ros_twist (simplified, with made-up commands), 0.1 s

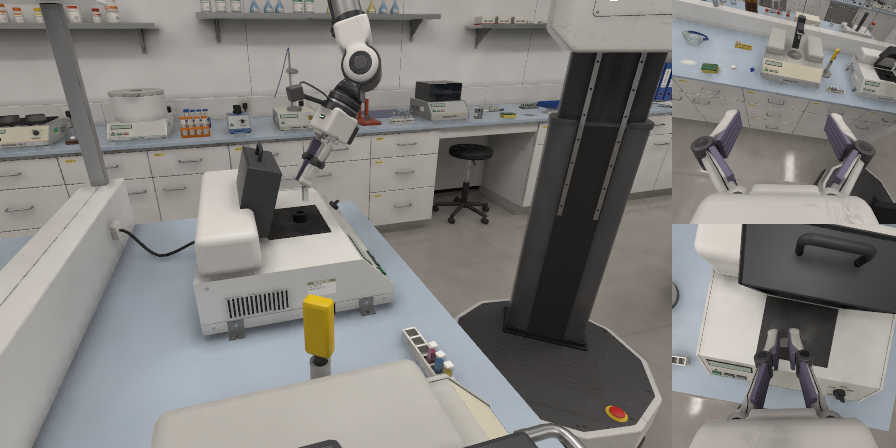R 455 -551 201, 40 -36 -84, -63 -77 3, 10. L 607 338 400, 57 -71 -40, -74 -66 12, 96. Camera 1080 -227 425, -84 -35 -42, -38 92 -1

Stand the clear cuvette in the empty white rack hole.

right_twist: {linear: {x: 0.039, y: 0.070, z: 0.016}, angular: {x: 0.10, y: 0.12, z: 0.71}}
right_gripper: {position: 0.008}
left_twist: {linear: {x: 0.000, y: 0.000, z: 0.000}, angular: {x: 0.00, y: 0.00, z: 0.00}}
left_gripper: {position: 0.096}
